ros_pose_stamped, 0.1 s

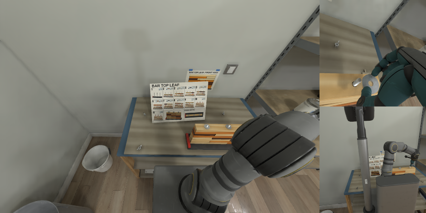R 330 -351 236, 11 11 -99, 76 -65 1, 14, tips 14 20 91, 15 56 92, 5 37 57. Base. Head 0 47. Camera 19 158 713, 68 0 -73, 0 -100 0
pose: {position: {x: 0.3297, y: -0.3512, z: 0.2358}, orientation: {x: -0.905, y: -0.418, z: -0.076, w: 0.027}}
gripper: {position: 0.0137}
thumb: {thumb_x: 0.0144, thumb_y: 0.0200, thumb_z: 0.0911}
index: {index_x: 0.0146, index_y: 0.0555, index_z: 0.0919}
middle: {middle_x: 0.0054, middle_y: 0.0371, middle_z: 0.0568}
base: {forward: 0.0000, left: 0.0000, turn_left: 0.000}
head: {pan: 0.000, tilt: 0.819}

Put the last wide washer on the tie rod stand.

pose: {position: {x: 0.3393, y: -0.3432, z: 0.2297}, orientation: {x: -0.904, y: -0.417, z: -0.084, w: 0.035}}
gripper: {position: 0.0000}
thumb: {thumb_x: 0.0140, thumb_y: 0.0215, thumb_z: 0.0898}
index: {index_x: 0.0153, index_y: 0.0505, index_z: 0.0899}
middle: {middle_x: 0.0054, middle_y: 0.0371, middle_z: 0.0576}
base: {forward: 0.0001, left: 0.0002, turn_left: 0.000}
